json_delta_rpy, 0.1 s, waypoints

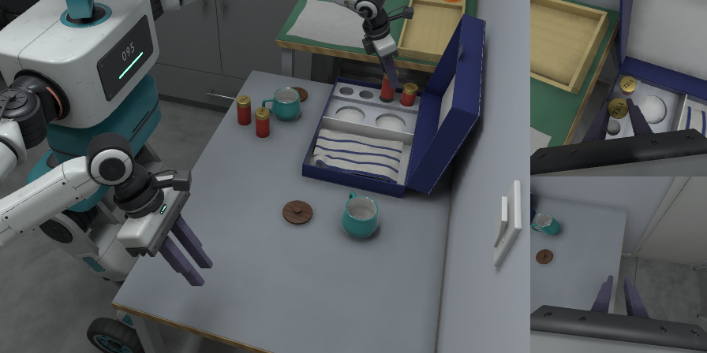R 451 -360 219, 42 1 -91, 0 -100 -1, 26. L 669 475 97, 33 18 -93, 48 -88 0, 39. Base. Camera 717 -773 945, -23 65 -72, 95 32 -1

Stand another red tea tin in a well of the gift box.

{"right": {"position": {"x": -0.9, "y": 0.4, "z": -0.1}, "rotation": {"roll": -0.1, "pitch": 0.2, "yaw": 0.1}}, "left": {"position": {"x": 0.1, "y": -1.1, "z": -4.9}, "rotation": {"roll": 0.3, "pitch": -0.1, "yaw": 0.2}, "grip": 0.00}, "base": {"forward": -0.6, "left": 0.0, "turn_left": 0.0}}
